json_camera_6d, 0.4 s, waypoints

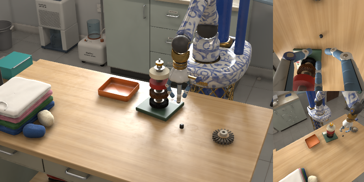R 183 25 1809, 2 85 53, -90 25 -36, 40, tips 0 -28 147, 24 14 147, -24 14 146. Base. Camera 1105, -2 -86 -52
{"arm": {"position": [0.183, 0.025, 1.809], "rotation": [0.437, 0.473, -0.765, -0.899, 0.246, -0.362], "gripper": 0.040, "thumb": [0.000, -0.028, 0.147], "index": [0.024, 0.014, 0.147], "middle": [-0.024, 0.014, 0.146]}, "base": [0.000, 0.000, 0.000]}

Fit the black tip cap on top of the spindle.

{"arm": {"position": [0.201, 0.115, 1.833], "rotation": [0.794, 0.312, -0.522, -0.608, 0.421, -0.673], "gripper": 0.041, "thumb": [0.000, -0.028, 0.146], "index": [0.025, 0.015, 0.147], "middle": [-0.025, 0.014, 0.146]}, "base": [0.000, 0.000, 0.000]}
